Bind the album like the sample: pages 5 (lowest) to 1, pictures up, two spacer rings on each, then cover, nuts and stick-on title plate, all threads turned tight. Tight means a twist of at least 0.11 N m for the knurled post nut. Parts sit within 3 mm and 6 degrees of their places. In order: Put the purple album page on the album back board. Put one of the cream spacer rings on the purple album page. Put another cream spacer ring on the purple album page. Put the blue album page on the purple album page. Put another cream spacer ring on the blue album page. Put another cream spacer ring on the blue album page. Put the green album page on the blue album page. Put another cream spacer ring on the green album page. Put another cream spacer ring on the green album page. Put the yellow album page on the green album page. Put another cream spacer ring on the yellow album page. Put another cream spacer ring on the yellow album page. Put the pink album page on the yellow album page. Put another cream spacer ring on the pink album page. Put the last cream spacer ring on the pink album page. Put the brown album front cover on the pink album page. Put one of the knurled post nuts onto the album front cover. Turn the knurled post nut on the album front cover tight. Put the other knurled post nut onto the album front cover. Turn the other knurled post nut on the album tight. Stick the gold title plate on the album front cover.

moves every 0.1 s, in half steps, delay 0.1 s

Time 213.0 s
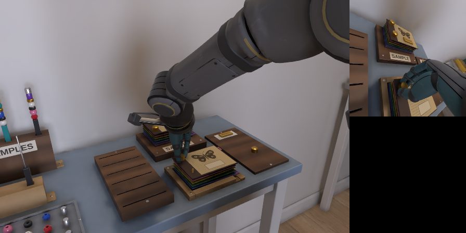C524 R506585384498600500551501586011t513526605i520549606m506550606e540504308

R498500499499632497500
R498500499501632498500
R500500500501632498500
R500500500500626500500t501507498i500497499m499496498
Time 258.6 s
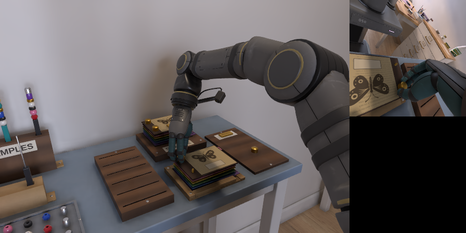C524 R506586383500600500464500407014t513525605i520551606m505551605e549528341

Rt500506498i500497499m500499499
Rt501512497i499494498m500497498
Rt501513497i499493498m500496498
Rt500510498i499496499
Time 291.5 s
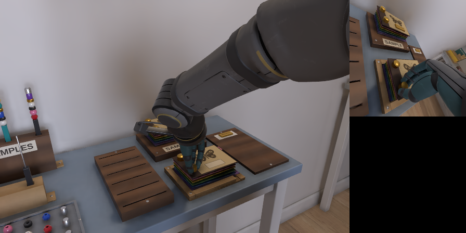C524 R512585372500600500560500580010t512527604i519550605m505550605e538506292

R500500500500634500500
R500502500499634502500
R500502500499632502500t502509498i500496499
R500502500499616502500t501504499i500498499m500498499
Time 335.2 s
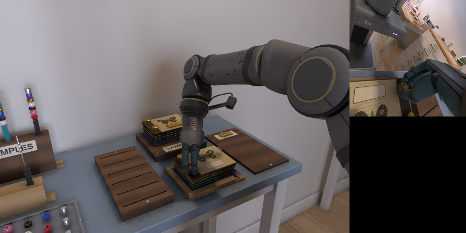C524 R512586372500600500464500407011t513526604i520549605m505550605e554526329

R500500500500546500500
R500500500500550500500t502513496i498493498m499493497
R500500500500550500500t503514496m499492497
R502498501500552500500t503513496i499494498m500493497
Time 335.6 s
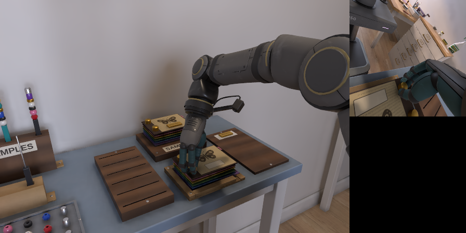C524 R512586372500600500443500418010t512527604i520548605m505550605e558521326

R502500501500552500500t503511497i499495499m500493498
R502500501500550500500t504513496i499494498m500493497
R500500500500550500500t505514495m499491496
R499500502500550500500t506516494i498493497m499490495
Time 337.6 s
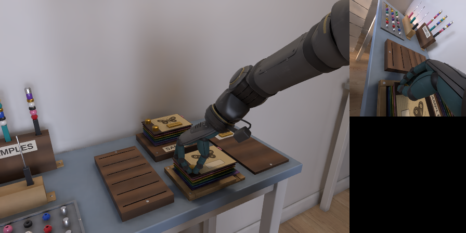C524 R512586371499600500402499522004t517531603i519544604m505551606e562504303

Rt499505498i500499499m500495498
Rt501500500i500500499m501500500
Rt500499500i500501500m500501500
R503502507t500499500i500502500m500501500
Rt500498500i500502500m499502500
Rt499496500i500505500m499504500
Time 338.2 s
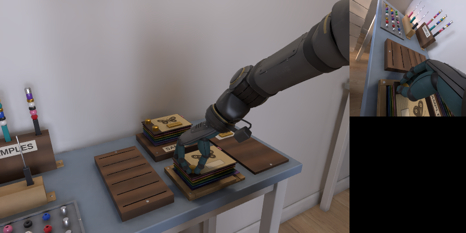C524 R512586371500600500403500522009t518529604i520547604m506554606e562504303

Rt497490501i501511500m500507500
Rt495490501i500512501m500507500
Rt496494501i499511501m500504500
Rt498499500i499503501m500501500
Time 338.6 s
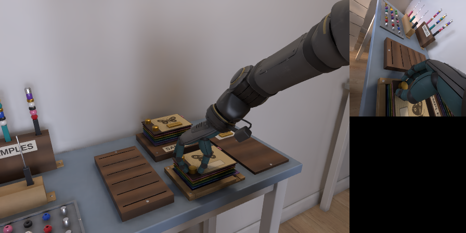C524 R513586372500600500403500522027t515520604i521559605m505560605e562504303

Rt499500500m500499500
Rt499500500i500498500
Rm500499500
Rt499501500
hold
Rt499501500
Rt499501500
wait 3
R499502502
hold
hold
R499482502
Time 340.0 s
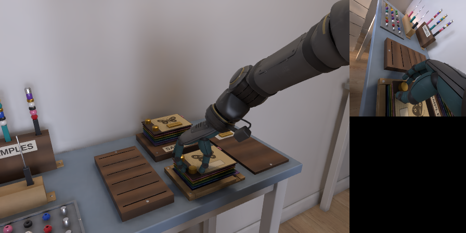C524 R512586372500600500402500522028t513519605i520560606m505560605e562504303

R501464503
R507452514500508500500
R516456533500518500500
R532472563500532500500t501500500
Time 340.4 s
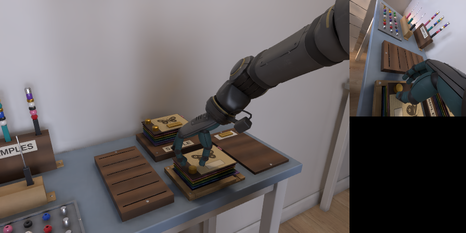C524 R513580373500600500403500525027t512520605i520560606m505560605e562503301

R544486588500540500500
R551498600500542500500
R549504598500538500500
R540504580501528498500
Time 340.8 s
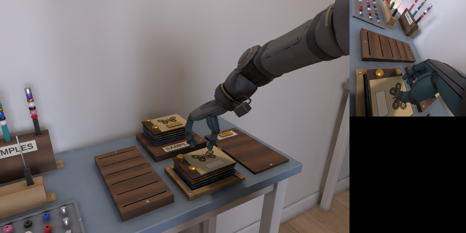C524 R521579390500600499412500548027t513520605i520560606m505560605e563506307

R530504559501518498500
R518500534501510498500
hold
R501498506502502501500
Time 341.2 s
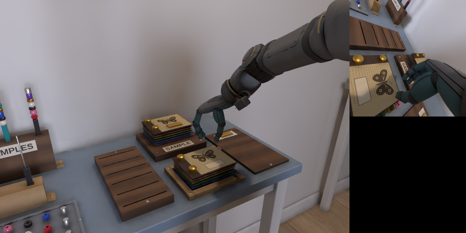C524 R524579396500600500416501553027t513520605i520560606m505560605e563509311

hold
R500500500
hold
Rt500499500i500501500m500499500
Rt500492501i499508501m500492495
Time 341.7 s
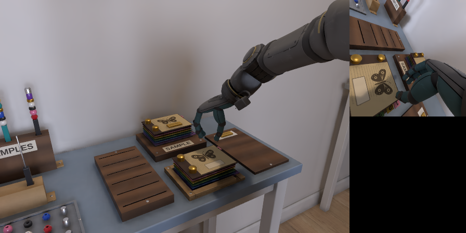C524 R524579396500600500416500554027t513520605i520560606m505559605e563508311

Rt500482501i497519501m499483482
Rt500475499i495524499m500479467
Rt500477497i494520497m500486466
Ri496512497m501496479
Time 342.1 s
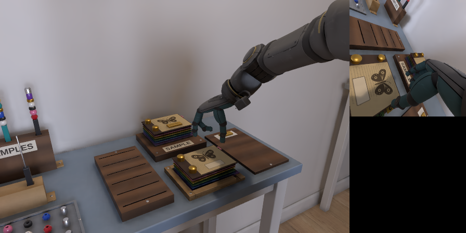C524 R524579396500600500416500554051t513497605i515584605m505537574e563508311

Rm500499492
Rt500497500m500500495
hold
hold
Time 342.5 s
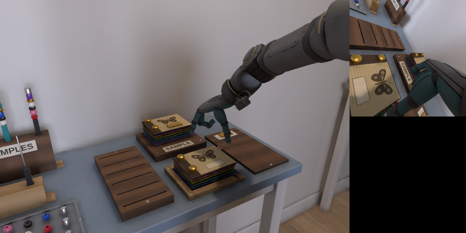C524 R524579396500600500416500554061t513489603i513589604m505537563e563508311

hold
R505504513500510500500t500507501i499493501
R516510530500520500500t500510499i499487496
R530522559500532500500t500513494i500484489
R544532585500540500500t500513488i500487487
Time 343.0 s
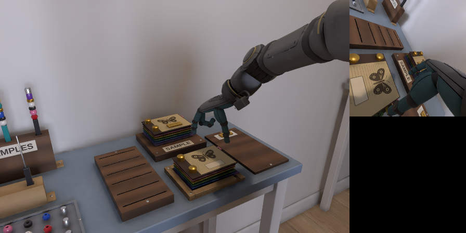C524 R526580399500600500419500559047t513498604i512578603m505537562e563510313

R556538610500546500500t500511488i501490491
R563542625500548500500t500511492i501490497
R561538623500548500500t501510496i501492499
R557534613501544498500
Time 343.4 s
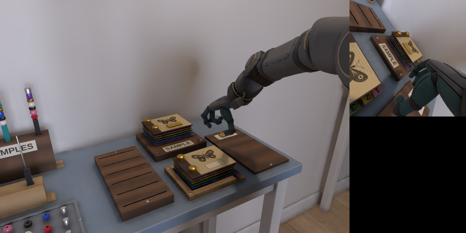C524 R535586416500600499437500577025t513512591i514563592m505537562e561520325

R545522591503534499500
R533514566503522499500t500501500
R519506539503512499500
Rt499498500i500499500
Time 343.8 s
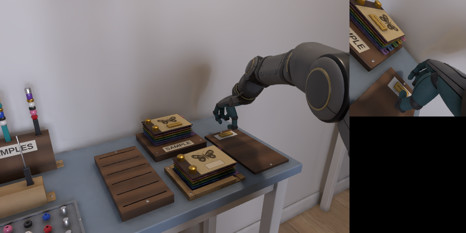C524 R542590431500600500452500588018t514518590i514560591m505537562e560531333

Rt500502499i501495499m500500499
Rt500501500i500499500m501500500
Rt500505499i500497499m500500499
Rt500501501i499502501m500500501
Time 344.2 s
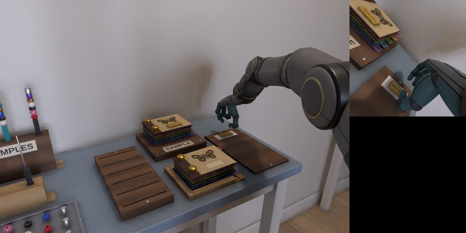C524 R542590432500600500453500588016t514519590i514558591m505537562e560531333

hold
hold
R502498501t500499500i500501500
hold
hold
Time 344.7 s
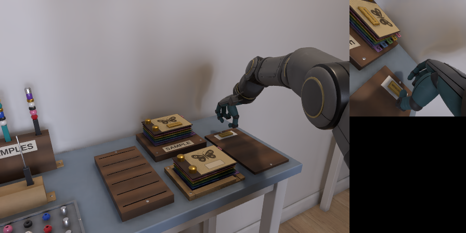C524 R542590432500600500453500588016t514519591i514559592m505537563e560531333

hold
hold
R500516500
R500530500
R500542500
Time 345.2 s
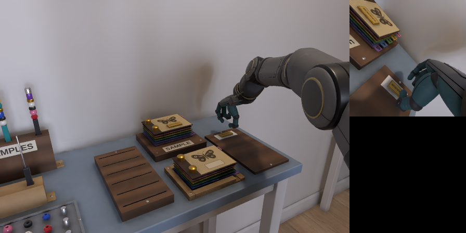C524 R543592432500600500453500588016t514519591i514559592m505537563e560532333

R500542500
R500534500
R498526499
hold
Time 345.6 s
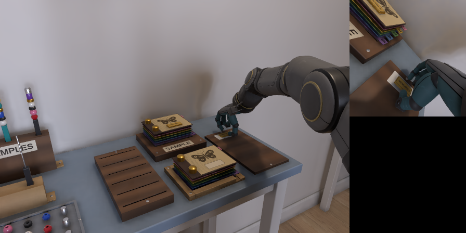C524 R543598432500600500453500588016t514519591i514559592m505537563e561534334

hold
hold
Rt500503500i500497500
Rt501505500i501495500
Ri501495500
